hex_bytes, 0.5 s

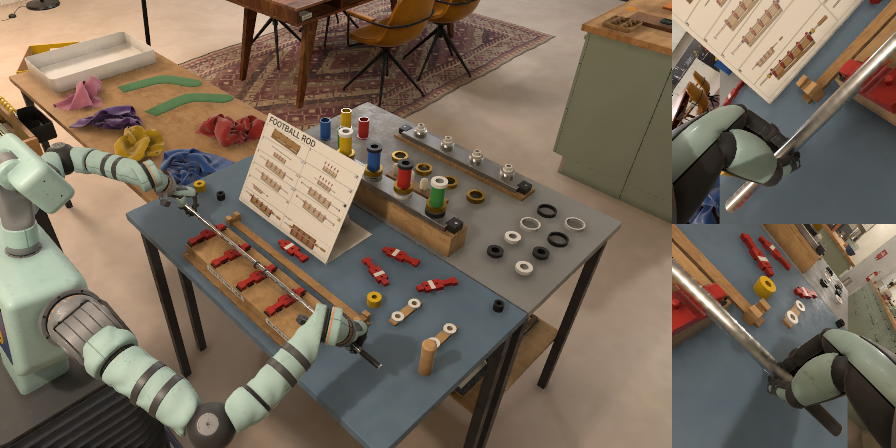R 43 1046 811, 0 100 0, 73 0 68, 0, tips 14 36 103, 18 43 104, 6 39 103. L -439 1047 1320, 0 100 0, -72 0 -69, 0, tips 14 -36 102, 18 -42 104, 6 -38 103. Base. Camera 1089, 0 64 77, 100 0 0

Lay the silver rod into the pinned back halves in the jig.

8097F9860800800800FFF7EB7FA8078008008008008008007F5806862800800800FFF800800800800800800800800800800800800
